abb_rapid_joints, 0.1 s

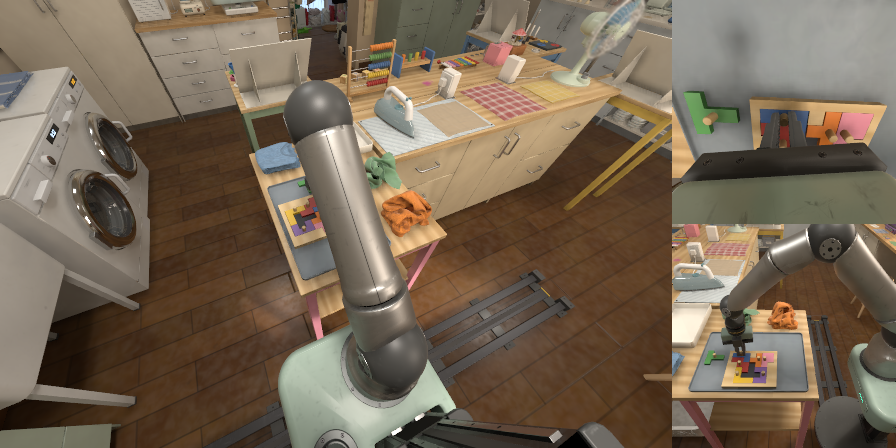R joints -3 41 -16 98 15 44 62, 578 -76 35, 0 0 -100, -99 -13 0, 12. Torso joints 460. Camera 0 120 683, 55 -25 -79, -41 -91 0
MoveAbsJ [-3.5,40.8,-15.8,97.7,15.2,43.5,62.5], vmax, fine, tool0;
g_MoveTo 11.5;
Set_torso [459.7];

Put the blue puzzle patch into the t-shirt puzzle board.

g_MoveTo 26.5;
